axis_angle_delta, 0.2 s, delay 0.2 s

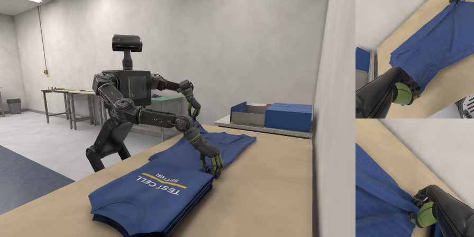R 720 -239 821, 4 0 -100, 99 14 4, 23, tips 15 31 124, 21 68 125, 4 69 125, -12 64 122, -28 66 109. L 378 220 926, -21 0 -98, -98 0 21, 0, tips 15 -38 125, 21 -52 126, 3 -46 124, -13 -47 122, -28 -49 109. Base. Camera 1027 -967 1202, -53 82 -21, 84 54 0

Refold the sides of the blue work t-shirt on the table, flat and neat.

right position: -0.1 0.2 2.6; rotation: 0.07 1.00 0.00 1.1; gripper: 3.6; thumb: 0.0 -1.4 0.0; index: 0.0 0.8 0.0; middle: 0.0 0.7 0.0; ring: 0.0 1.0 0.0; little: 0.1 1.2 0.0
left position: 0.0 0.0 0.0; thumb: 0.4 -3.4 -1.7; index: -0.2 2.2 -1.0; middle: 0.2 0.7 -0.4; ring: 0.0 -0.1 0.0; little: 0.0 0.0 0.0
base: 0.0 0.0 0.0
